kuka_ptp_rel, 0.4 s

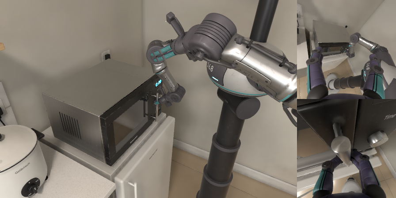R joints 82 18 3 116 30 78 111, 216 -337 1030, 41 -65 -64, -85 -53 0, 0, tips 0 -4 96, 8 2 97, -8 4 98. L joints 122 62 87 101 -23 -60 70, 315 105 1493, 9 -92 -37, -88 -25 42, 83, tips 0 50 96, 8 -49 97, -8 -49 97. Torso joints 615. Camera 495 598 1671, -21 -82 -54, -97 24 1

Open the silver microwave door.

R: PTP_REL {A1 -2.41, A2 -1.69, A3 8.30, A4 0.90, A5 11.46, A6 4.03, A7 1.74}
R: SET_thumb({thumb_x 0.0, thumb_y 21.5, thumb_z -22.1})
R: SET_index({index_x 0.0, index_y -19.1, index_z -15.2})
R: SET_middle({middle_x 0.0, middle_y -20.1, middle_z -17.8})
L: PTP_REL {A1 -0.04, A2 -0.29, A3 -0.04, A4 -0.16, A5 -0.04, A6 0.10, A7 0.02}
